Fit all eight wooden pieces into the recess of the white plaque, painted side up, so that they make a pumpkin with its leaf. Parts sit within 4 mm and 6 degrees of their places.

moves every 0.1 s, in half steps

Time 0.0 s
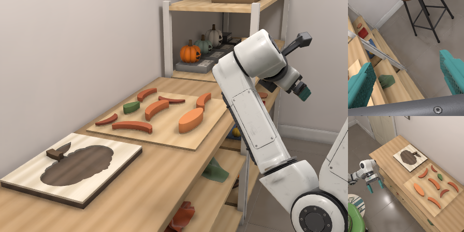C525 R568583470551552569560535428094e558615378

R497504496
B502498500
B506493500
B511487500
B516481500
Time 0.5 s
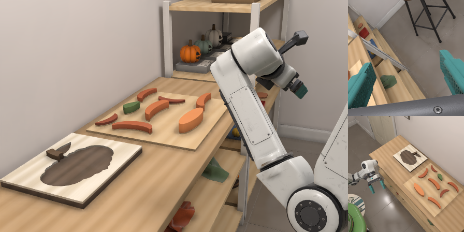C525 R566583475551552569560535428094e557615382

B522475501
B527469501
B531463500
B535459500
B538456501
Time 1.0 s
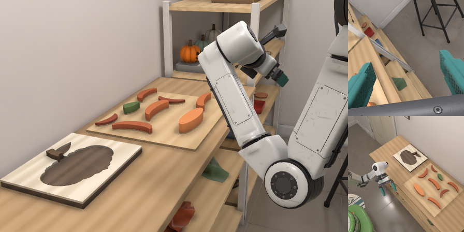C525 R561583500551552569561535429094e552615405

B540453501
B542450501
B543449501
B544451501
B543453502
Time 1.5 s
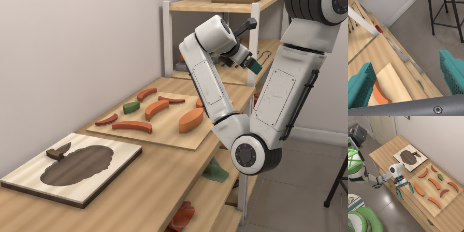C525 R552583534551552568560535428094e542615440

B539448503
B538453501
R500498500 B536458500
B532463499
B528468499
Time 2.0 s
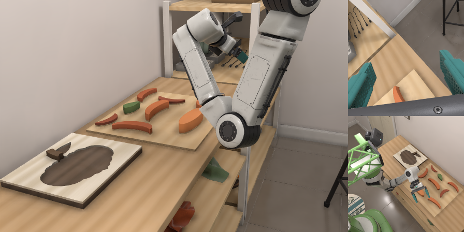C525 R545584565551552569561535429094e536615471

B523474500
B518480500
B512486500
B506493500
hold
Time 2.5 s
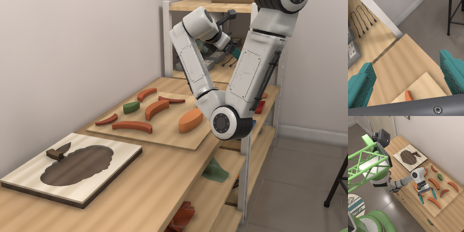C525 R543583575551552569561535429094e533615484

hold
hold
hold
R500492500e500492500
R500478500e500478500
R500462500e498464499
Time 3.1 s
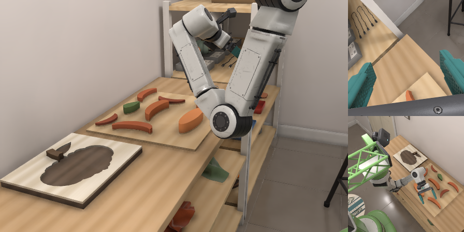C525 R543581575551552569561535429094e533613484

R500450500e489454499
R500446500e483450499
R500452500e492454498
R500456500e500458500
R500456500e500458500
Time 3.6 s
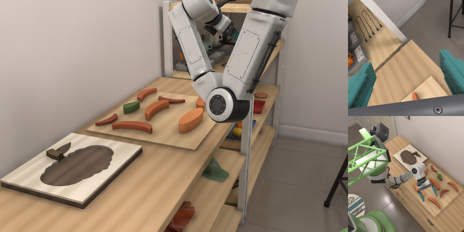C525 R543568575550552569561535429094e530600484

R500456500e500458500
R500458500e502458501
R500460500e504460500
R500464500e511462501
R500474500e523470502
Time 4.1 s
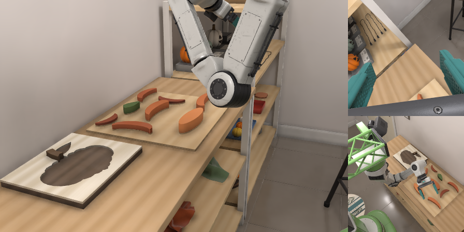C525 R543557575550552569561535429094e531589484

hold
hold
hold
hold
hold
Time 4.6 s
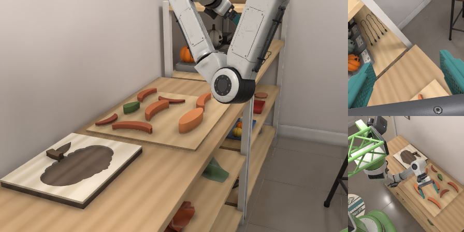C525 R543556575550552569561535429094e533587484

R480514499493496501460
R454532498485494504460
R429548499480492510460
R414560499476490513500
R406566497475488515500e449474478
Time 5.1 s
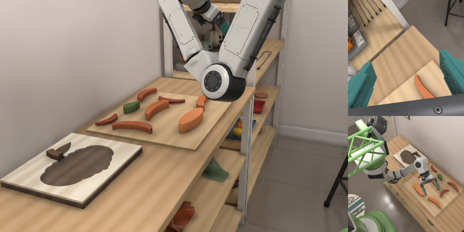C525 R529566575543564563563528428089e525584481

R404566496474488517462e448472479
R404568496473488516500e447470486
R406568497473488516500e449470491
R406566497473490516500
R404566496474490517500
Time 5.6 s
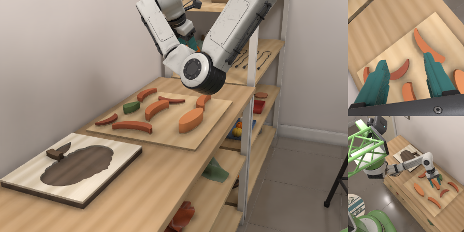C525 R503584574527583549567520429051e511576478

R405566494475490515500
R406566493473492514500
R406564493473492514500e451462514
R406564493473492516500e452460517
R407564491473494516500
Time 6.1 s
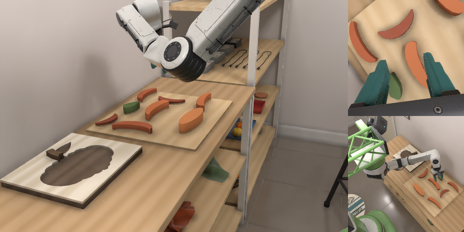C525 R478602572513595528571511430051e499567481

R407564491473494514500
R407564491473494514500
R411562491473496514500
R428550492477498511500
R447536495483498507500
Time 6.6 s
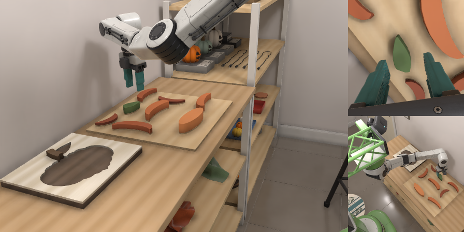C525 R454619570502600504572502431051e490558493

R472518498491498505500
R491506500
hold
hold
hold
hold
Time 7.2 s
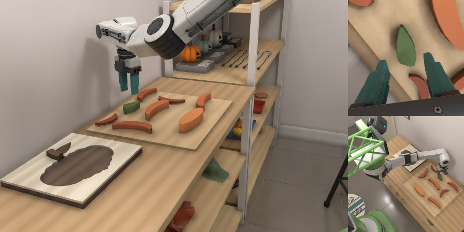C525 R451621570500600500573500432051e489556496

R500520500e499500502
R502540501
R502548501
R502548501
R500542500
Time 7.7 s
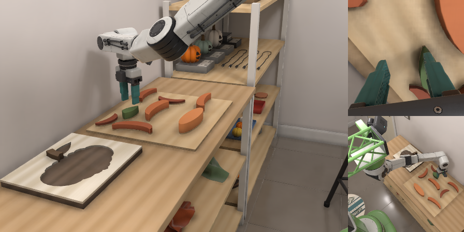C525 R451632570500600500573500432051e490558498

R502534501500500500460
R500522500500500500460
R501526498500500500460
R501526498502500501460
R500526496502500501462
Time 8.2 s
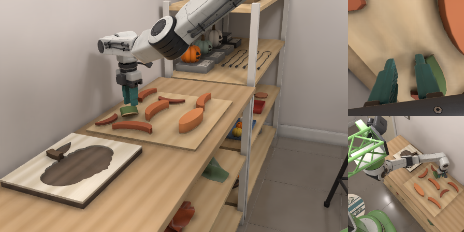C525 R451635570501600499573498432024e491558501

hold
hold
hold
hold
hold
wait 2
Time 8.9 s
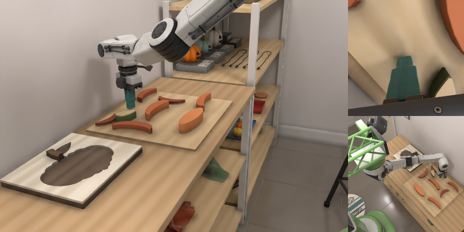C525 R451637570501600500573500432000e492559500

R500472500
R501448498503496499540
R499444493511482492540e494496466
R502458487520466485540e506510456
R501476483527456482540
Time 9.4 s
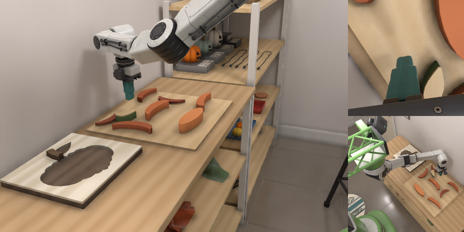C525 R451626569505600508581501442000e491559493

R501490483532452480540
R500498482535450483540
R496498480536450489540
R496496480537450491540
R494496480538452494540e581554461
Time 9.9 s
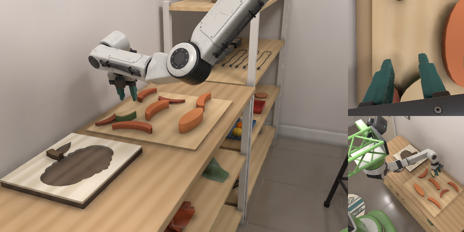C525 R450625564507590543599500484042e506573481

R493498477537452498540
R492498474537450502540
R493500472538450505534
R496500471538452509500
R494500471534452512500
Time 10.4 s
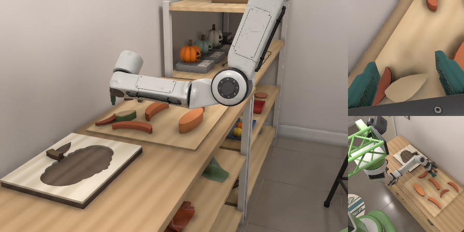C525 R449624556479570569596500529087e536587480

R496500471532454513500
R498500477525462512500
R499502484517472510500
R500502491510484507500
hold
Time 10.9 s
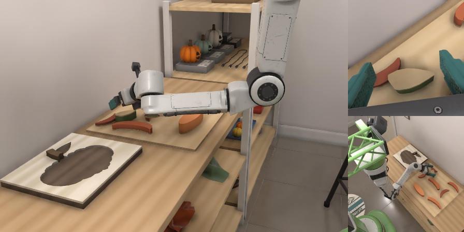C525 R448624551451552571582500557094e558591495

hold
hold
hold
hold
R501498503
hold
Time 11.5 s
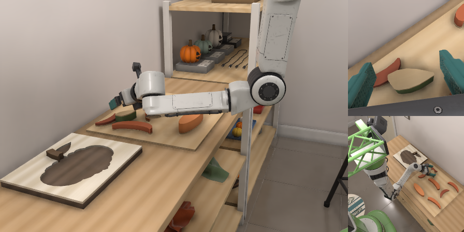C525 R448624551451551571582500557094e558591496

R499498502
hold
hold
R501516503
R500532504500502500500
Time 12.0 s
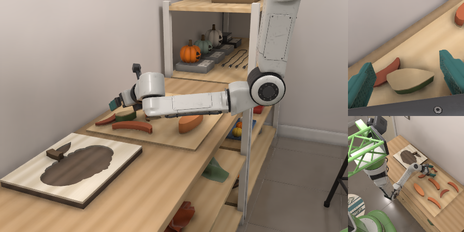C525 R448626552451551571582499557094e558591495

R500536504
R500532500500500500460
R502524501500500500460
R500516500500500500460
R500508500
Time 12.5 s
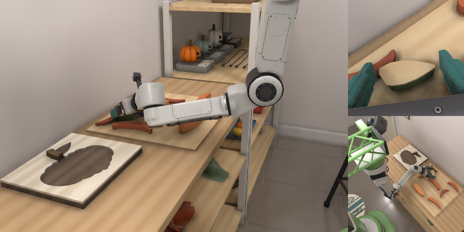C525 R448633552452551571583500556088e557591494

R500502500500500500460
R500500500500500500460
R500500500500500500490
R500498500499500502460
R500498500500500500460
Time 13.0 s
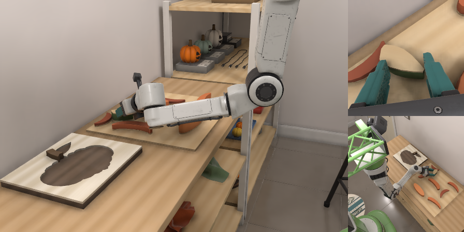C525 R448633552452551571583500556055e557591494

R500500500500500500460
R500500500500500500460
R502500501500500500460
R502498501500500500460
R500498500500500500460
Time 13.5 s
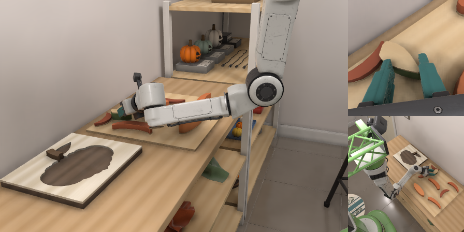C525 R448633552452551571583500556033e557591494

R500500500500500500463
R500500500
hold
hold
hold
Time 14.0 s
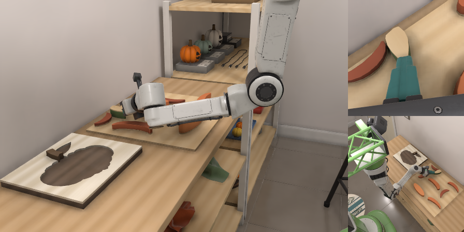C525 R448633552452551571583500556000e557591494

hold
hold
hold
R499500497
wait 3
R496474500498506499540
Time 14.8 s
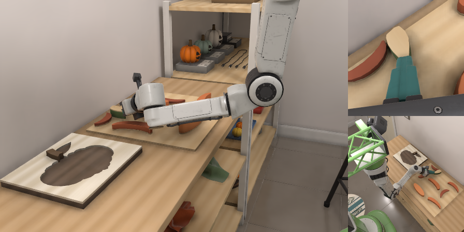C525 R448633552452551571583500556000e557591494

R492450498495516497540
R480454495487532494540
R471472495484548492540e372476419
R464484496481558493540e346456428
R463488498478562494534
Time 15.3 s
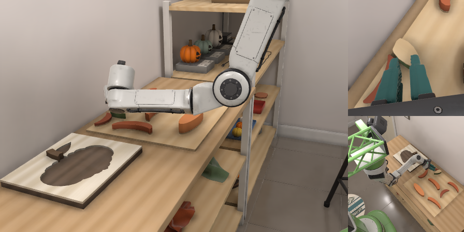C525 R441624551484563576598501521021e532587479

R461494494476562495500
R461498493476562500500
R469500494481554502500
R476500495486542502500
R487498496490524502500
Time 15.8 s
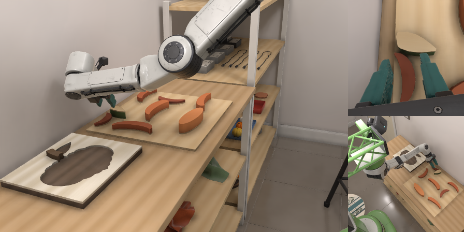C525 R433624550517576563596500473042e498566479

R495498497495510502500
hold
hold
R500516500
R500532500
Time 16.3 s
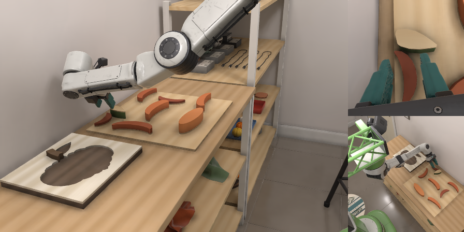C525 R432626550518577561596500471042e496564481

R500538500
R500536500
R498532499
R500526500500500500497
R500518500
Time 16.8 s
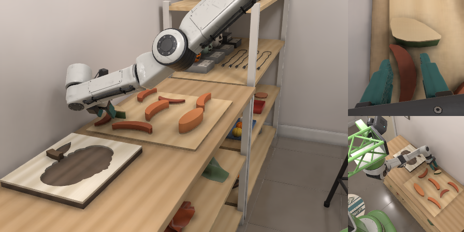C525 R432635549519577562596500471042e494563485

R500512500
R498506499
hold
R500500500500500500497
hold
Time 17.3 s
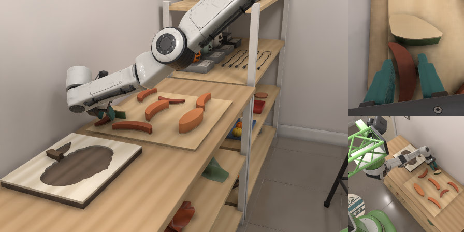C525 R432636549519577561596500471036e494562487

R500498500500500500497
hold
R500500500500500500497
hold
R500500500500500500497
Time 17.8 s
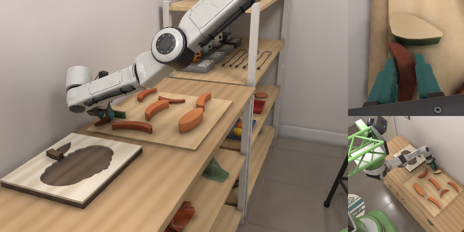C525 R432636549519577561596500471027e494562487

hold
R503498499500500500497
hold
R500500500500500500497
hold
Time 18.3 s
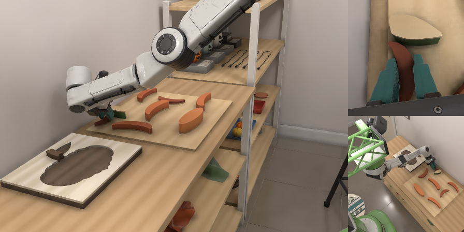C525 R432636549519577561596500471025e494562486

R500500500500500500497
R500494500500500500490
R500472500500500500490
R500446496500496500490
R503434475500482500500
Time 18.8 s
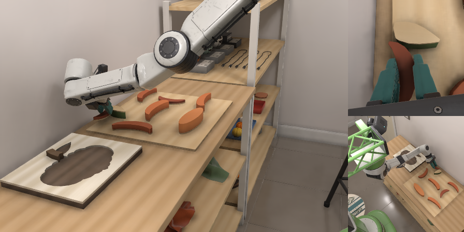C525 R432629549517577562596500474024e496564483

R506436450498468499500e561544423
R509460426498454499500e582552426
R509486411498442499500e600558444
R508500404498436499500e609560466
R507500401496434498500e608554487
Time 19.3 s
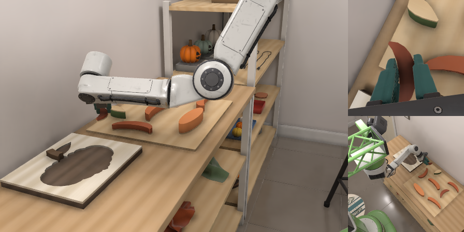C525 R434622527486578561597500523024e519578467

R508502400496434498500e603548507
R509504398496434498500
R509504398496434498500
R509504398495436496500
R509516407495442496500
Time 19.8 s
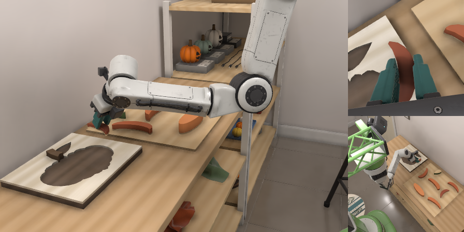C525 R436622500456580541567500574024e543589474

R507530421496450498500
R504540449498468499500
R501540479498486499500
R500530496
hold
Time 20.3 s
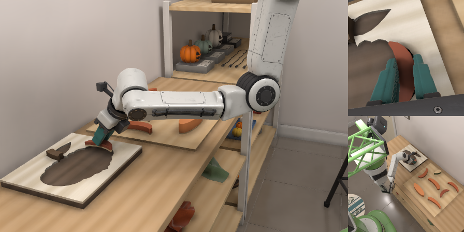C525 R437631491449581530551500586024e549591481

hold
hold
R502500501
R502504501
R502508501
R502510501
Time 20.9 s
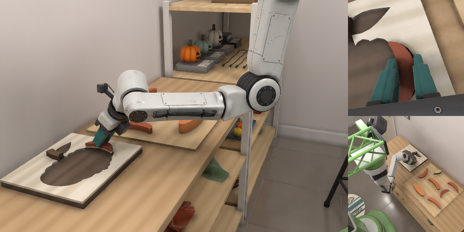C525 R437632491449581530551500586024e550591482

R499510502
R496508503
R496504503502500501500
R499502502504500506500
R502504501505500509500
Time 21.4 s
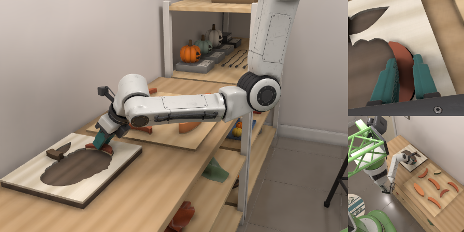C525 R437634492447579531551500586024e550591482

R505506504505500509500
R505506504
hold
R502502501
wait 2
R502502501500502500510
R502502501500502500509
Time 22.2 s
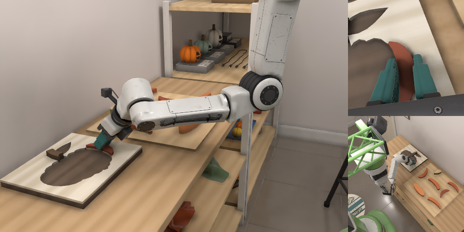C525 R437635492445576533552501586024e552591485

hold
R502502501501500498500
hold
hold
R502488501
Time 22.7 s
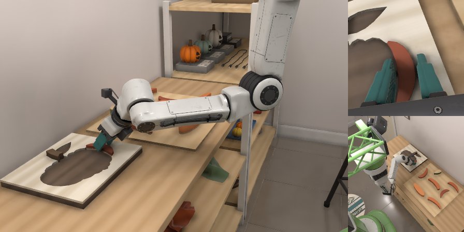C525 R438635492445577533552500586033e552591485

R502460505
R512442526
R530448567501498503500
R547468605503496504512e555500599
R556486620503494504500e565490615
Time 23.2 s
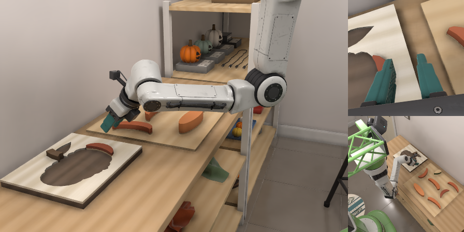C525 R444624505444576533551500586033e559592497

R555494622501494503500e569482611
R559500623501496503500e572474601
R558500623503496504500
R558500623503496504500
R556500624501496503500
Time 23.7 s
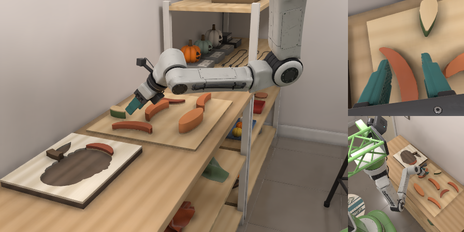C525 R459624538440573532547500588045e578584523

R556500624501494503500
R557500622501494503500
R558500623503496504500
R558500623502496505500
R558500623500496504500e545440555
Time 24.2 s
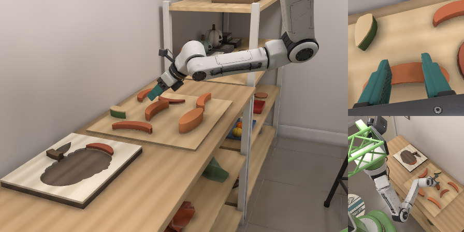C525 R474624571436571530543500590045e594570539

R553500612501496503500e536442550
R541500591501496503500e524450543
R530498563
R515498529502498501500
hold
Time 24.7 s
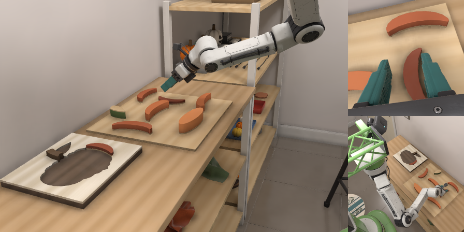C525 R484624592434569529540500592045e600559549

hold
hold
R500500500
R500506500
R500520500
R501534498
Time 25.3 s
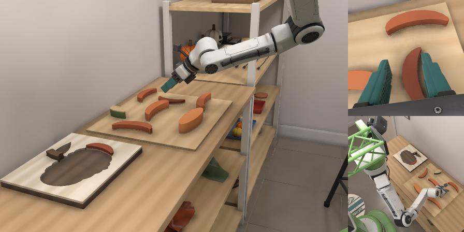C525 R484626592434569529540500592045e599560549

R500540500
R500536500
R500530500
R503524499500502500460
R503518499500502500460
